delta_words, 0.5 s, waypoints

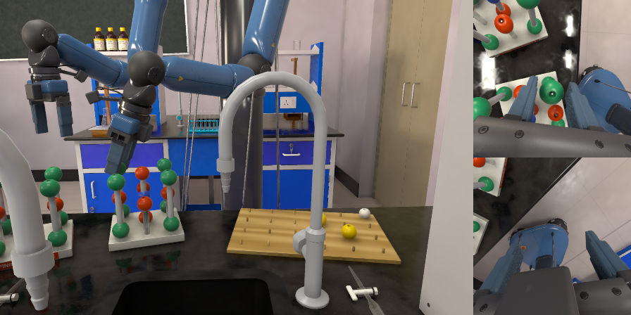R -463 133 846, 0 100 0, -86 0 50, 94. L -267 196 727, -37 93 4, 11 0 99, 42. Base. Camera 1135, 0 24 97, 100 1 0

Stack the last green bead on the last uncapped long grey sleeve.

R right 0 L right 5 up 64 away 14 ccw 1 open 40 B500500500
